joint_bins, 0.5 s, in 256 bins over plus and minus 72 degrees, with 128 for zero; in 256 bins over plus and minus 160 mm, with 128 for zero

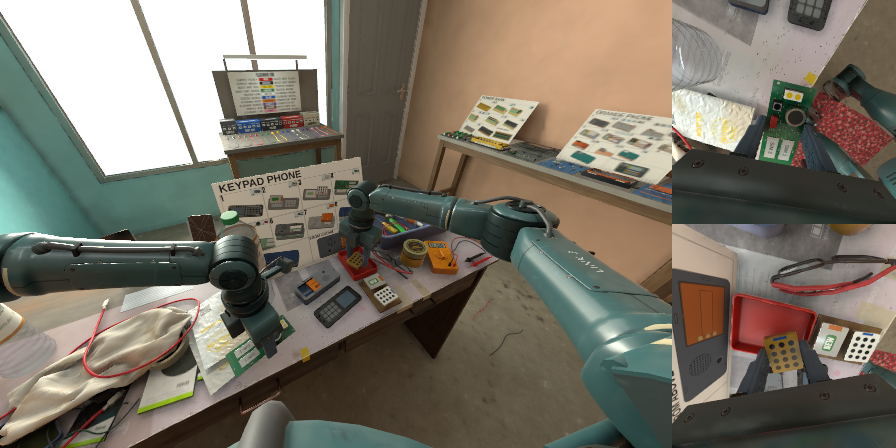R joints 79 31 -89 69 83 -82 -90, 564 -200 56, -1 1 -100, -78 -63 0, 41. L joints 95 27 -107 115 88 -75 26, 365 62 92, -1 0 -100, -88 -48 1, 49. Torso joints 327. Base. Head -14 36. Camera 114 -21 530, 78 -20 -59, -24 -97 0

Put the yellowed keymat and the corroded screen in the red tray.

129 125 129 116 129 128 115 85 128 128 128 128 128 128 128 102 128 128 128 128 128 128
